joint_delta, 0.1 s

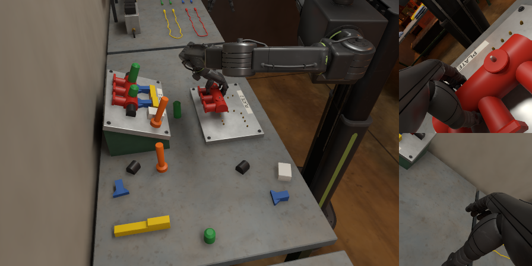R joints 145 92 -122 132 -100 81 -139, 411 -340 276, 0 0 -100, 100 0 0, 81, tips 13 -10 103, 18 89 104, 3 90 105, -11 90 102, -24 88 86. L joints 92 7 -115 73 135 -80 -116, 430 -16 62, 0 0 -100, 98 19 0, 42, tips 12 -11 105, 18 -66 105, 3 -66 105, -10 -66 102, -24 -62 92. Torso joints 741. Base. Camera 473 950 749, 2 -73 -68, -100 -3 0

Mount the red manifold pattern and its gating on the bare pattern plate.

R500500500501500500500500t500500500 L498513504513496515497485t500464489i500519496m500512497r500505499l500502500 B500500500
